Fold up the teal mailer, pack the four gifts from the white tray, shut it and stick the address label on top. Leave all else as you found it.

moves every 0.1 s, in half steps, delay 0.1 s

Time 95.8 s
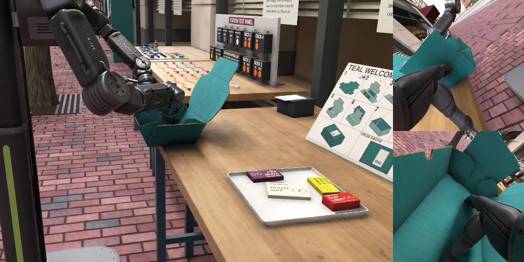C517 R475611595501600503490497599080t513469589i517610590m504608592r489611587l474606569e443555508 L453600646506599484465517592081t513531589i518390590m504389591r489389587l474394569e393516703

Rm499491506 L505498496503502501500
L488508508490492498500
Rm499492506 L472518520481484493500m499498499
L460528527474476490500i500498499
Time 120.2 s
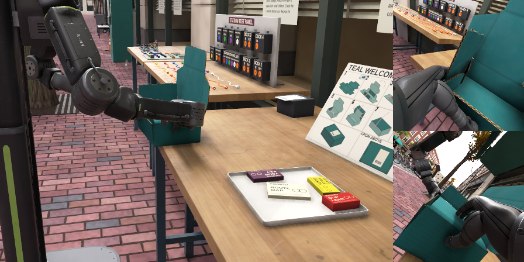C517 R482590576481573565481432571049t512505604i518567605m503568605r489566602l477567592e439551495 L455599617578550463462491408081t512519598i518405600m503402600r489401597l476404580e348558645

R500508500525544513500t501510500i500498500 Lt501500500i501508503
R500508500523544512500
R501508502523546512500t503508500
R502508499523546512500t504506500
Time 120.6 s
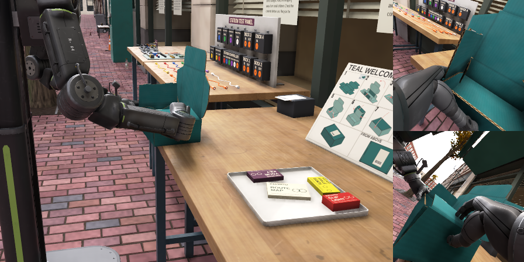C517 R483590575492563577500423563044t510509604i518564605m503566605r489563602l477564592e430555495 L455599617578550463462492408081t513519598i517402599m503402600r489401597l476404580e348558645

R502508499524546513500t504503501i499500500e430524514 Li502510504
R500508500524546513500t503502501i500501500m500501500e429522519
R500508500522546514500t503503501i500498500m500498500r500497500l500497500 Li502511505
R499508498522546514500
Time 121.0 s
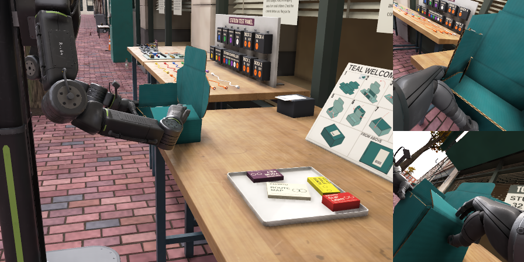C517 R484591574508554584519417552044t509509604i517565605m503566605r489562602l477563592e420558496 L455599617579550463463491408081t513519598i517401599m503402600r489401597l476404580e348558645

R501508497522546514500t504503500i500498500r500497500 Li502512505
R501510497522546514500 Li502513505
R501508497522546514500m500499500r500499500l500499500e420524561
R499508498523546516500i500504500m500504500r500509500l500509500e419522572 Li502513505
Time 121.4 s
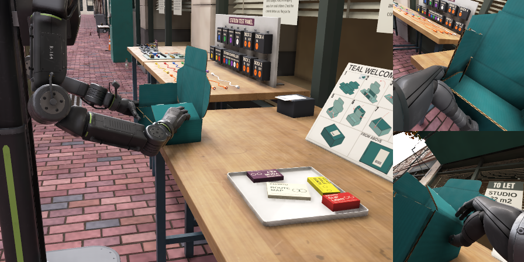C517 R485591573524546585535414536040t507511604i518563605m503564605r489559602l477561592e409561500 L455599617579550464463491408081t513519598i517401599m503401600r489401597l476404580e348558645

R498508496524544518500e422518575 Li502513505
R500510496524540524500t507499501i500504500r500508500l500506500e433512570 Li502514505
R504510494525534530500t508498501l500503500
R506512495525530535500t510497501
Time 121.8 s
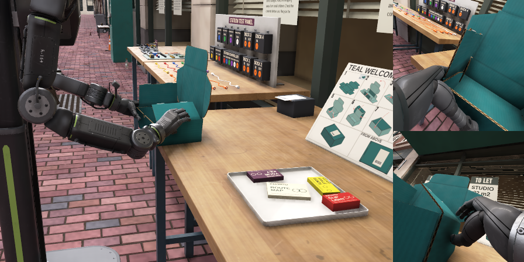C517 R486592572539539583550415517041t506514603i518567605m503568605r489568602l477569592e397564510 L455599617579550464463491408081t513519598i518402599m503401600r489401597l476404580e348558645

R506512495526528539500t511495501
R505512496526528539500t512494502
R505512496526524539500t513491502i500502500m500502500r500502500l500502500 Li502514505
R506510499520514535500t513490501
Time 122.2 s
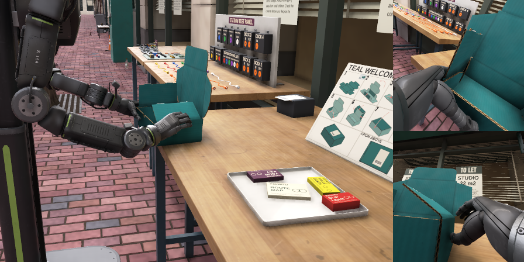C517 R487593570544537582566425498040t508516604i518568605m503568605r489568602l477570592e391564516 L455599617579550464463491408081t513519598i518402599m503401600r489401597l476404580e348558645

R508506503517504532500t514487501i500502500m500502500r500502500
R511504504513496529500t514484500i500503500m500503500r500503500l500502500
R511502504512492527500i500502500m500501500r500501500l500501500
R511504504512490525500t514480499i500504500m500504500r500504500l501501500 Li502516505
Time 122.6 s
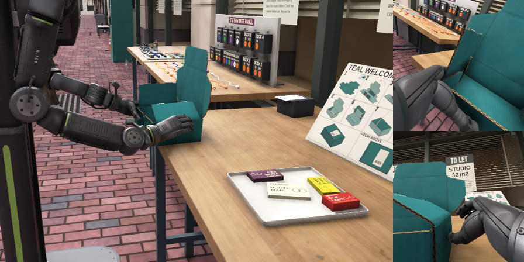C517 R488594570540537584578438490045t511513605i518571605m503571605r489571602l476573592e390564515 L455599618579550464463491407081t513519598i518400598m503401600r489401597l476404580e348558645

R511504506510490526500t514482499i500501500m500501500r500501500l500501500 Li502517506
R511504506510490526500t514479497i500504500m500505500r500505500l500504499e530496469 Li502518506
R510506507511490528500i500502500m500502500r500502500l500502500e527496477 Lm501502501
R510506507511490528500t512479496i500505500m500505500r500505500l500504498e525498482 Li502519507
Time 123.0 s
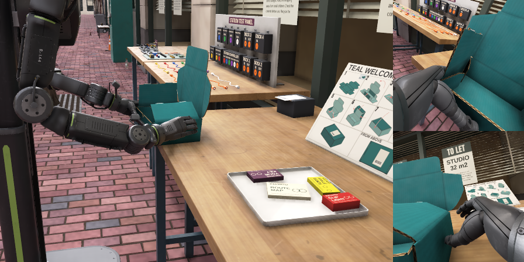C517 R490595570530537588586449493057t514505605i518574605m503574605r489575602l477576591e395563508 L455599618579550464463491407081t513519598i517399597m503400600r489401597l476404580e348558645

R510506508511490528500t511481496i500505500m500504500r500504500l500504499e529498482 Li502520507m501503501
R511506510510486526500t512481495i500505500m500505500r500505500l500505498e540496473 Li502521507
R513506514509484524500t510483495i500504500m500504500r500504500l500505498 Lt502499501i502522508m501504501
R514506516509482524500t509485495i500504500m500505500r500505500l500504498 Lt503499501
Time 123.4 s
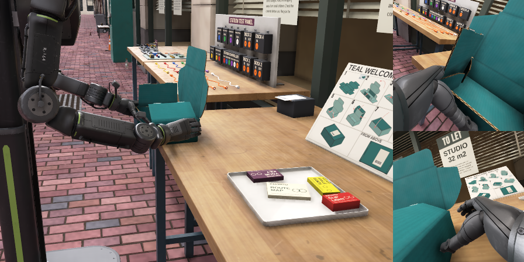C517 R492595570518536592592462497075t515492604i518580605m503580605r489580602l477581590e400562504 L455599618579550464463491407081t512520598i517399597m503400600r489401597l476404580e348558645

R514508516507482525500t509487494i500506500m500506500r500506500l500505498e554492478 Li502523507m501504501
R512508517508482527500t508492496 Li502523507m500504501
R512508517508482527500i500505499m500505500r500505500l499505497 Lt503497502
R512508517507482525500t509502500i500502499 Lt504496502i501522506m500503501
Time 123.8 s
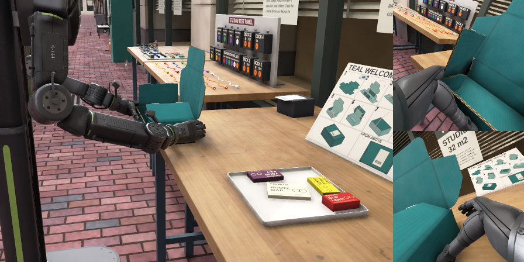C517 R494597571502534594596474507080t514477598i518587605m503586605r489586602l477585587e410560498 L455599618578550463462491408081t511522598i519402599m504403600r489401597l476404580e348558645

R512508517506482524500t509503501i500504498m500505498r500505499l500504498 Lm500502501
R510506517504482518500t508506503m500504499 Lt503494502i500521506
R508504518501482513500t508508504i500503498r500503498l500502498 Lm500500501
R507502521500482509500t507506503i500504498m500504498r500504498l500503498 Lt502494502
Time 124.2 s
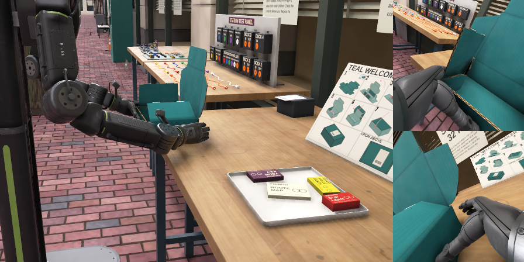C517 R496598573487530594597485518080t516477598i518590603m503591604r489591602l476590585e419558496 L455599617578550463462491408081t514521598i519403599m504404601r489401597l476404580e348558645

R507502521498482505500t506506502i500504498 Li500521506
R506500524498482505500t504502500i500505498m500505497r500505497l500504497 Lm500500499
R505502526498482505500t503503500r500503498 Lt501496501i500521506
R505502526498482505500t502500499i500505497m500505497r500505497l500504497
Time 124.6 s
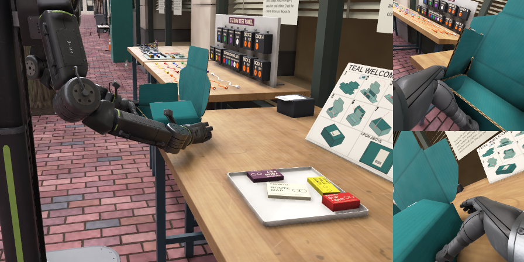C517 R497598575475530592595488530080t517480599i518595601m503596602r489596599l476593582e427557497 L455599617578550464462492408081t514519598i518403599m504403601r489401597l476404580e348558645

R504502524497484503500t505500499l500505496 Lm500499500
R502500519499490503500t504500499 Lt501498501
Rt502500499
Rt501501500 Lt500499501
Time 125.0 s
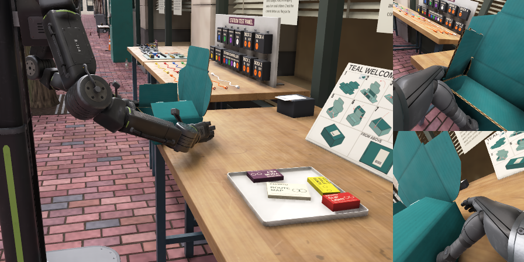C517 R498598578465531589591490539080t516479597i518599598m503600599r489600597l476597579e434556499 L455599617579550464463492408081t514517599i518403600m504402601r489401597l476404580e348558645

hold
Lt500499501i500519505
hold
R495500509498502501500t504500501 Lt501500501i501517505m500499500r500499500
R495502513496492502500 Lt501500500
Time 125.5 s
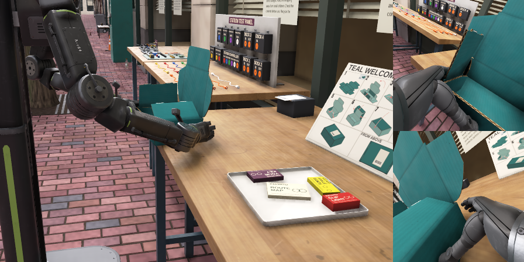C517 R498598578464531588591490540080t512479597i518599598m503600599r489600597l476597579e434556499 L455599617579550464463492408081t513518599i517405600m504402601r489401597l476404580e348558645

R493502519493484503500 Li501515504
R492504521489476505500
R493502523488474503500 Li501514504
R492502521490474502500 L500500496498500501500t501500500
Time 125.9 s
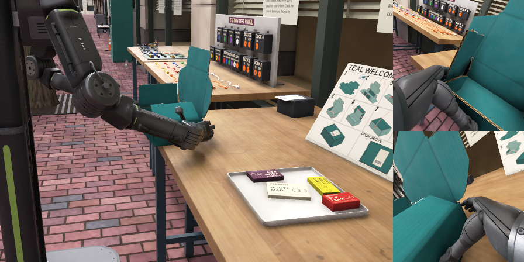C517 R497599579455533583587493550080t511478597i518599598m503600599r489600597l476597579e438554500 L455599617579550464463492408081t512519599i518405600m504401601r489400597l476404580e348558645

R491500519494474501500e541486523 L501500497498498501500i501513504
R490500518498474501500t506503501e538488526 L499500498498496501500i501512504
R490500516500474500500 L500502500500496500500
R490500516500474500500t507503501 L499502503500494500500t502500500i501511503
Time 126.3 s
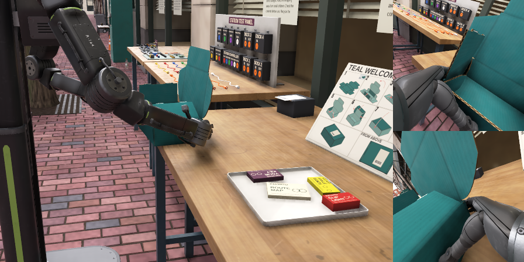C517 R496599581443536574578495563080t512478597i518599598m503600599r489600597l476597579e445552504 L456599618579550465464491407081t512519598i518405600m504401601r489400597l476404580e348558644

R491498513500476500500 L500500504500494500500i500510503
R493498508500482500500 L497500508i500508503
R496498502500488500500 L496500511500496500500
R498498496500492500500 L493500514i500506502
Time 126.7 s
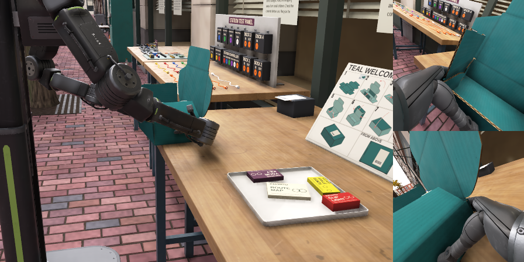C517 R495599583433535566569495572080t515479597i518599598m503600599r489600597l476597579e450550509 L455599619580550467467491406081t513520598i518407601m504401601r489400597l476404580e348559643

R498500496500492500500 L493500514500496500500i499504501
R497500499498490501500t501502501 L496500511500494500500i499501500
R495498502498488501500t500502501 L500500504500492500500i499499500
R494498505498486501500t499502500 L503500501500492500500i500499500
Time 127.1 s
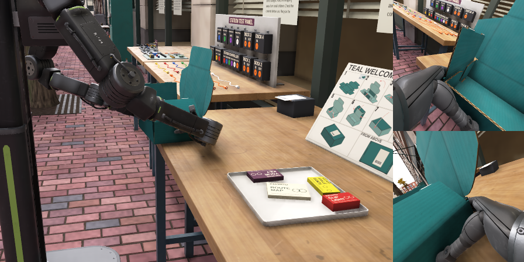C517 R495599582430535562565495576080t517479598i518600598m503600599r489600597l476597579e452550511 L455599621581550469469491405081t514520598i518408601m504401601r489400597l476404580e347558643

R494498505500486500500t499502500 L504500498500490500500i500498500
R493498508500484500500t499501500 L503500497500490500500i500499499
R492498506500486500500 L503500497500490500500i500499499
R494498505t499500500 Lt500500501i500499499
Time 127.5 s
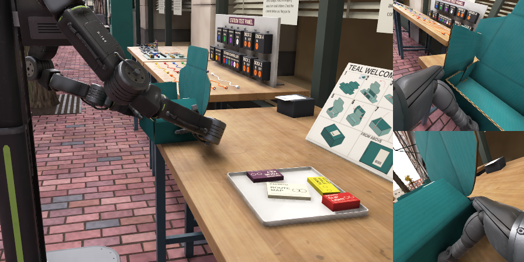C517 R494599583425535556559496581080t514480597i518600598m503600599r489600597l476597579e455549514 L455599621582550473474491404081t513519598i518405600m504401601r489400597l476404580e347559641

Rt501499500i500499500
Rt501499500 Lt501500500i500498499
Rt501499500i500498501 Lt500499500
Rt499499500 Lt501499500
Li500499500
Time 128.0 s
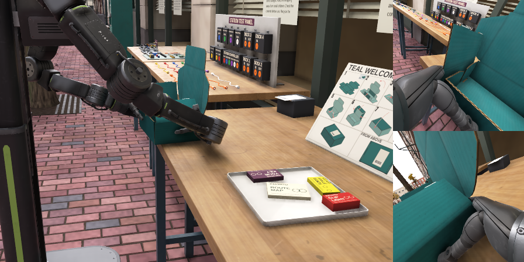C517 R493599583424535554556496582080t514479597i517601597m503600599r489600597l476597579e456548516 L456599620583550475476491403081t512520598i518402599m504401601r489400597l476404580e348559639

R498500501499498498500i501497501 L500498500499500498500t502499500i500499500
R498500505500492500500 L501500502499500492500
R492500517503484503500e529482548 L502500504497502488500
R483500525505478506500i501498502e547464564 L502502505495502485500
R492500517502480504500i501498502e555452567 L504502505495502485500t503499500
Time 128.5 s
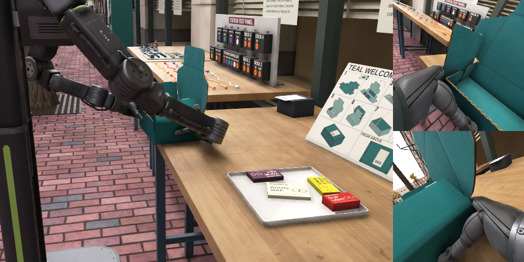C517 R493599583422535552554496584080t513479597i517600597m503600599r489600597l476597579e458547519 L456599620584548474475491404081t511519598i518401599m504401601r489400597l476404580e348559639

R505498506499488498500i501497502e544456553 L504502500
R512498501 L505502496497500493500
R504498505i501496502 L504500489t503500500
R496498511 L503500488t503501500
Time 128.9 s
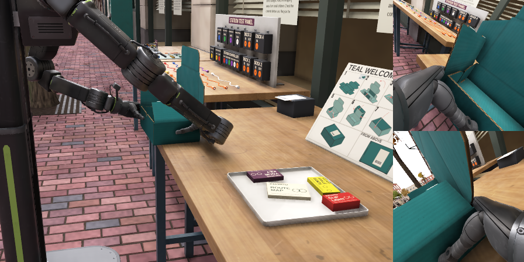C517 R493599586417533546547496588080t513479597i518600598m503600599r489600597l476597579e465541528 L457599621586542472473491404081t513518598i518401599m504401601r489400597l476404580e348559640

R491498515 L503500488t503501500i500501500
R491498515t500501500 L503500488497500499500t502501500
R495500509502510499500i501497501e488512468 L504500489t500501500m500501500
R501500502502522499500e477518436 Li500503502
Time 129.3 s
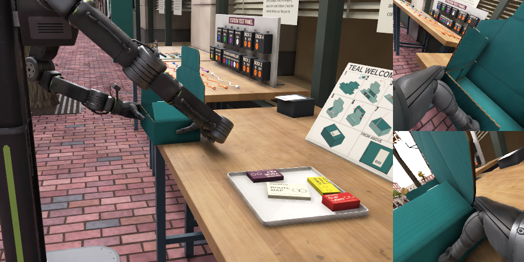C517 R493599587418534545547495588080t512478597i518599598m503600599r489600597l476597579e465541528 L457599619587541472474491404081t515519598i518400598m504400600r489400597l476404580e349560639

R504500494502534499500 Lt499500500i500505502
R508500488499542498500e454526398 Li500506503m500503500
R507500486499548498500t501502501i499502499e443528399 Lt498499500m500504500
R508498483502550499500e434530407 Li500507503m500504501
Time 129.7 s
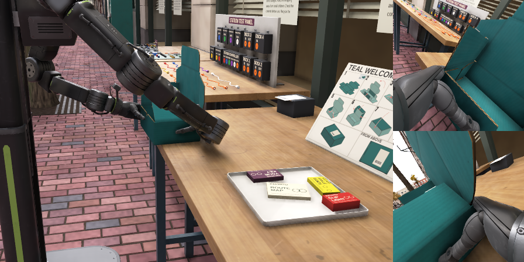C517 R494599587424534555557495582080t512478597i519597599m503600599r489600597l476597579e462543518 L457599619587540472474490404081t514520598i518399597m504399599r489400597l476404580e349560639

R505498482502552499500e429530416 Lt499498501i500504502m500503501r500504502l500503502
R505498482502554499500e423532427 Lt500494503i500505502r500505503l500504503
R502498481505554498500i500501500e415534440 Lt500494503
R502496479508552494500t502502502i500500501m500499501r501499500l500499501e409538454 Lr500503501
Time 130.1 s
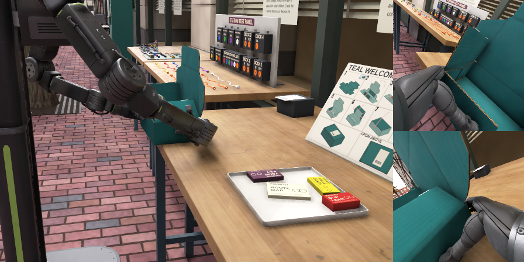C517 R496599584440534572576495565080t511479597i518599598m503600599r489600596l476597579e453547505 L457599619587540472474490404081t513519598i517399597m503399599r489402598l476407582e349560639

R498496481512550492500t502504502i500499500m500499500e406540468 Lr500504501
R495496480511546491500t502509504i500496502m500497501r500497502l500497502e407540479 Li500506503m500504502
R492496482510540493500t502519506i500492503m500494501e415536486 L502500495r500502501
R490498483506534495500t503523507i500490504m500494502r500495503l500496503e425530490 Lm500504501
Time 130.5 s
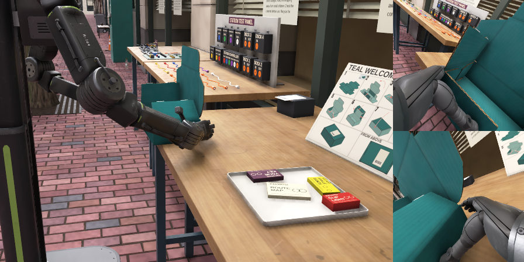C517 R498598580460532586589491545080t510479597i518598599m503598600r490599597l477596580e440552498 L457599619587540472474490404081t513519599i517399597m503399599r489402598l476408583e349559639

R491498484505530496500t503531507i500487504m500493502e433524493
R490500487503528497500t503531505i500488503m500494502e437522496 Lt500497501r501503501
R489500490503526497500t504528502i500489502m500493502r500498501l500498502e440520499 Lt500497501i500506503m500504501
R487500491501526497500t504520501i500491503m500491504r500495502l500495503 Lt500505498i501505503m500503502r501499499l500496497
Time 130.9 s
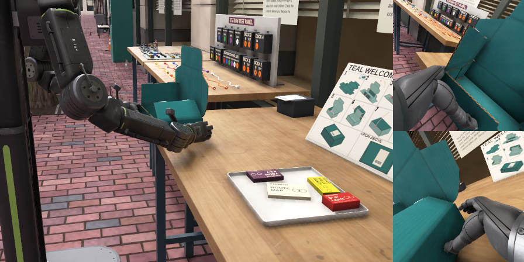C517 R497598577474531592594488531072t509502604i518584604m503590602r490594600l477592583e430555496 L458599619587540472474490404081t513515600i517397596m503398598r489401598l476408583e349560639

R485498491500526496500t504503502i500497503m500494503r500495502 Li501505503m500503502
R484496490499526494500t504474500i500505501m500494502r500489502l500493504 Li501506504m500504502r500498498
R484494490499524487500t505463497i500509499m500503500r500496501l500497502 Li501507504
R483492492499522483500t507465495i500504499m500501500r500496500l500497502 Li501509504m501506502
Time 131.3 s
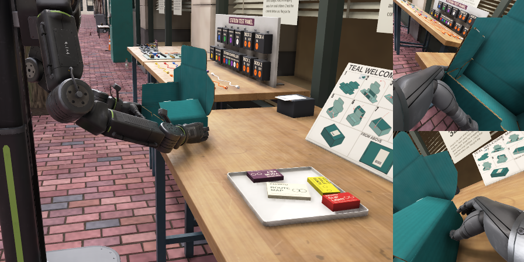C517 R496598575487531594597486518051t509517606i518579607m503582606r490588602l477586586e422558495 L458599619587541473474490404081t513519599i517397596m503398599r490401597l476405580e349560639

R482494495496522477500t507475493l500498501 Li501510505m501507503r500501501
R480494496496524476500t506492498i500500499m500498500l500503498 Li501509505
R479494497496524476500t505504502i500497500m500497500r500497500l500501499 Li500509504m500505502
R477494497496524476500t504511504i500496500m500496500r500495500l500498501
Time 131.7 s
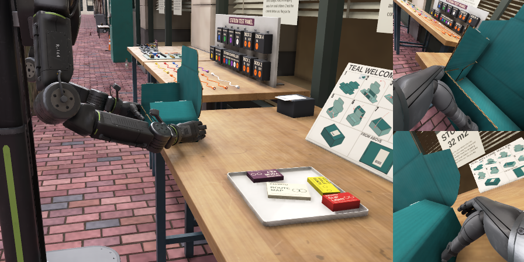C517 R494597573500533594597476509080t509484601i518583606m503583606r490584602l477584588e413560497 L457599619587540472474490404081t512521598i518400598m504400600r490401597l476404580e349560639

R478496499494524476500t504513503i500497500m500501500l500495503 Lm500505501
R479498503494524476500t504510504i500497501m500499500r500495500l500493503 Lt501498500i500509503
R482498504494522476500t505522504i500489501m500493500 Lt501498500i501510504m500506501
R484498503495520474500t506525502i500485500m500490499r500496500l500495502
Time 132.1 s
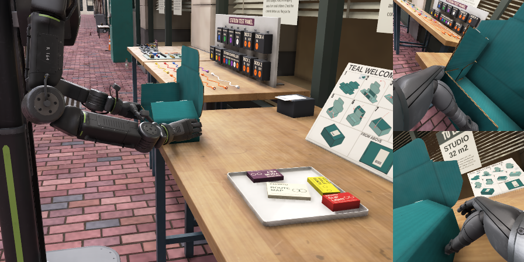C517 R492596572514536592593464500071t506497604i518579606m503582606r490578602l477581589e403562502 L457599619587540472474490404081t513520598i517399598m503400600r490401597l476404580e349560639

R485496505493518475500t507530500i500483499m500489499 Li501511505
R484496503493516475500t508524496i500486498m500491499r500496500l500496501 Lt500501501
R484496503493514475500t506494499i500497500m500491501r500488500l500491501 Lt500501500i500509504
R485498500491512476500t505486500i500498500m500490501r499488500l500486500 Lm500499500
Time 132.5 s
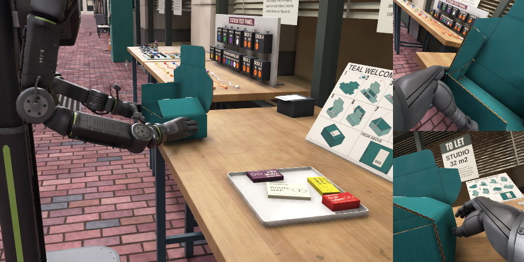C517 R490595572527537589588452493020t509532604i517561605m503569605r490574602l477575591e395564511 L458599619587540472474490404081t513519598i518403600m503405601r490401597l476404580e349560639

R485498500491512476500t505475500i500506500m500498500r500494500l500494500 Lm500496499
R486500502491510476500t507480500i500501500m500498500r500496500l500496500
R486500502491510476500t509477500i500507500m500506500r500504500l500505500 Li501508503m500497500
R486500504492510477500t510481500l500505500e481498541 Lm500499500
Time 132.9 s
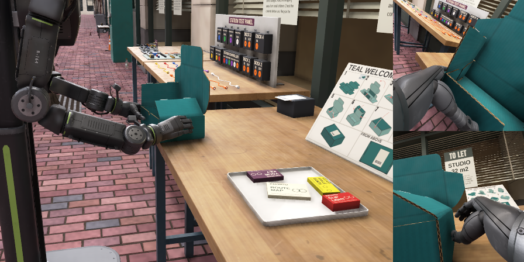C517 R488595572537537585580441491032t508518602i518562605m503563605r490564602l477565592e390564519 L458599619587540472474490404081t513520598i517401599m503402600r490401597l476404580e349560639

R489500505494508483500t511484500e485498531
Rt513490500
Rt514492501 Li501512505
Rt515493501 Li501513505m501503501
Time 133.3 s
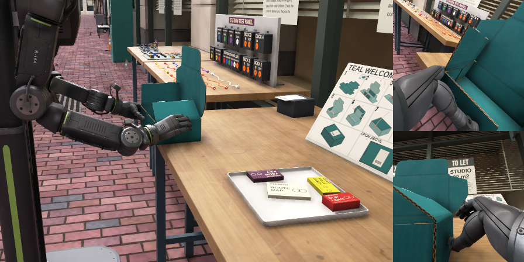C517 R487594572544536582573432491048t508507602i518567605m503567606r489568602l477570592e387564523 L457599619587540473475490404081t513520598i518399598m503399599r490401597l476404580e349560639

Rt515495500 Li501514505
Rt516496500 Lm501504501
R496502506502500499500t516497500 Li501515505
R495498509496496491500t516498500 Li501515506m500504502
R493496510488488479500t516498500 Li501515506m500504502
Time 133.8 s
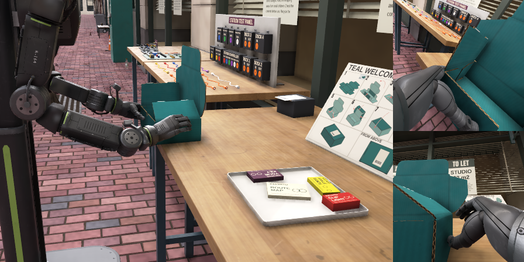C517 R487595571544536582572431491045t510509603i518567605m503568606r489568602l477570592e387564524 L457599619587540473475490404081t513520598i518400597m504400599r490401597l476404580e349560639

R492494512481482469500t516498500 Li501516506
R492494512477480464500 Lm500505501
R492494512476478462500t515497500 Li501517506
R491496513477476464500t515498500 Lm500505501
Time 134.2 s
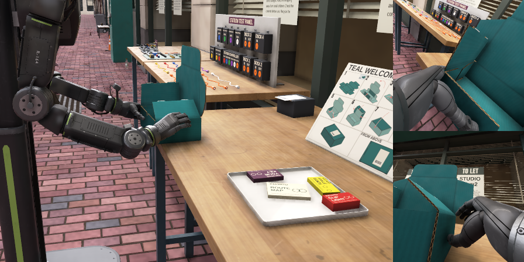C517 R486594572543538582561421505044t511510603i518567605m503568606r489568602l477570592e390565522 L457599619587541473475490404081t513520598i518400598m503400599r490401597l476404580e349560639

R491496515480470470500 Lm500505502
R494496516480464476500t515501501 Li500518506
R496498515481460482500e556500450
R496498515483458486500t515503501e563496449 Li501518507
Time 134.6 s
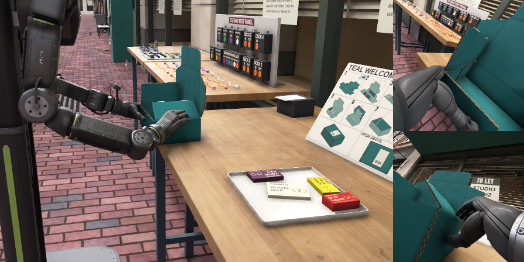C517 R485593574536542583545414524046t512508604i518567605m503568606r489568602l477570592e395565518 L457599619587540473475490404081t513520598i518400598m503400600r490401597l476404580e349560639

R495500513482456489500 Li501519507m501506502
R493502514482454489500t515504500
R493502514481454487500
R493502514481454487500t510503500r500499500l500499500 Lt501500500i501519507
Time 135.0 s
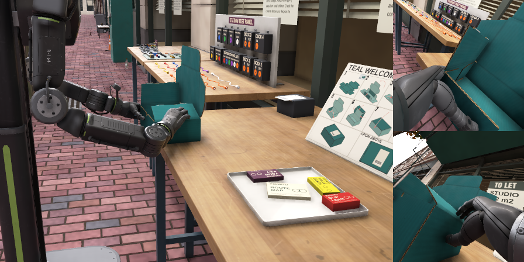C517 R484593575520549585531414542047t513508605i517568605m503568605r489568602l477570592e405564509 L457599619587540473475490404081t513520598i518400598m503401600r490401597l476404580e349560639

R491502515482456489500t502506500i500497500m500497500r500495500l500494500 Lt502500500i501520507
R491504515480456489500t500509499i500496499
R492504512480456489500 Lm500506502
R494506511480456489500t501509500i500497500r500499500
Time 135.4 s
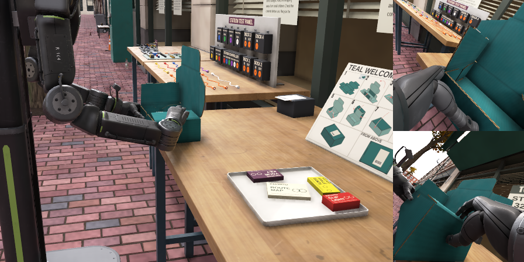C517 R483593577503557582513418556046t511508604i517566605m503567606r489565602l476564592e415562505 L457599619587540473475490404081t514520598i518401599m504401600r490401597l476404580e349560639

R494504511480456489500t502510500i500498500m500497499l500499500e575480486 Lt501499501
R494506511478456490500t503509500e580474483
R492504512478456490500t504507500i500499500m500499500e584468482
R492506512478456490500t504506500i500501500e580466488 Lt499499500i500519505
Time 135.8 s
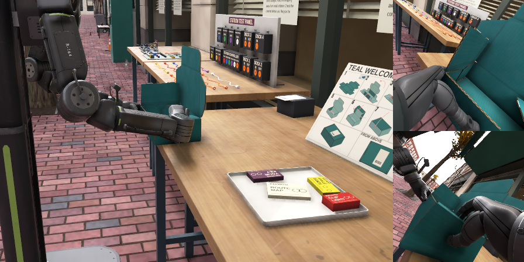C517 R482593577489566574494425566044t510508604i517564605m503566605r489565602l476563592e426559502 L457599619587541473475490404081t514520598i518402599m503402601r490401597l476404580e349560639

R492506512473466488500t504505500m500501500e564468486 Lm500504501
R491506513466478487500
R491508515460488485500 Lt499499500
R491510515458492486500t502508500i500498500m501499500 Lm501503501
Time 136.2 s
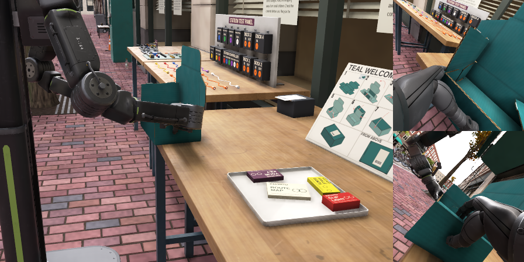C517 R481594578481578560478437575047t511507604i517566605m503567605r489565602l476563592e437554499 L457599619587541473475490404081t513520598i517403599m503403601r490401597l476404580e349560639

R491510515458494484500t502510500i500497500
R491510515456496485500t502511500 Lm501502501
R493512514458498486500
R495512513459498488500t502510500i501500500m500498500 Li501517505
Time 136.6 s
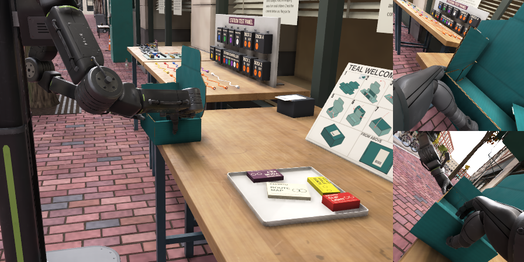C517 R480596580486591539471458586046t511506604i517565605m504566605r489565602l476563592e441551496 L457599619587541473475490404081t513519598i517403599m504402601r490401597l476404580e349560639

R494514511463500491500t503509500m500499500 Lm500502500
R496514511463500491500i500501500
R496516511463500491500t502509500 Lm500501500
R496514511463500491500 Lt501500500i501516505
